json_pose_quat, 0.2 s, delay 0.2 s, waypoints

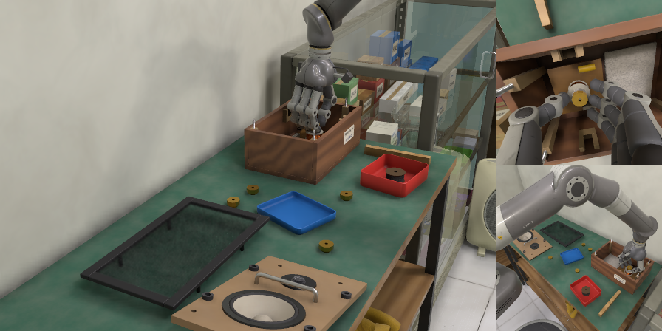R 600 -405 80, 2 4 -100, 49 87 5, 34, tips 0 -30 176, 30 27 178, 0 28 178, -30 27 178. Base. Camera 378 1218 683, 22 -88 -41, -97 -24 -1
{"arm": {"position": [0.600, -0.405, 0.080], "rotation": [0.007, 0.255, 0.967, 0.023], "gripper": 0.034, "thumb": [0.000, -0.030, 0.176], "index": [0.030, 0.027, 0.178], "middle": [0.000, 0.028, 0.178], "ring": [-0.030, 0.027, 0.178]}, "base": [0.000, 0.000, 0.000]}

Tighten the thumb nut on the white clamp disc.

{"arm": {"position": [0.601, -0.404, 0.077], "rotation": [0.003, 0.122, 0.992, 0.028], "thumb": [0.000, -0.029, 0.176], "index": [0.030, 0.026, 0.177]}}
